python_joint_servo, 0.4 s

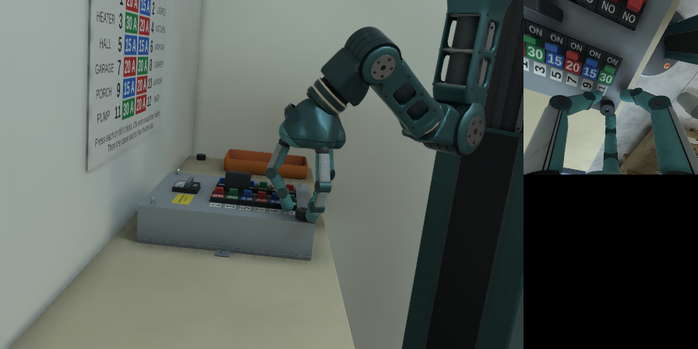R joints -1 -6 127 -29 -92 -139, 365 -46 79, 1 1 -100, -66 75 0, 37, tips 0 -24 153, 22 12 153, -27 15 154. Torso joints 763. Base. Camera 902 512 300, -61 -76 -23, -79 60 10
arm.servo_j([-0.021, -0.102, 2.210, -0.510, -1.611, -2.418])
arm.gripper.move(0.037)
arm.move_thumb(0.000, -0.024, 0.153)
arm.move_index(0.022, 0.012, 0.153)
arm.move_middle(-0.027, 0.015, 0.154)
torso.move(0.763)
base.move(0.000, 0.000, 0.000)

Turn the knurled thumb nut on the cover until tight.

arm.servo_j([-0.133, -0.043, 2.153, -0.577, -1.656, -2.336])
arm.gripper.move(0.032)
arm.move_thumb(0.000, -0.025, 0.153)
arm.move_index(0.022, 0.012, 0.152)
arm.move_middle(-0.021, 0.012, 0.152)
base.move(0.001, 0.000, -0.002)
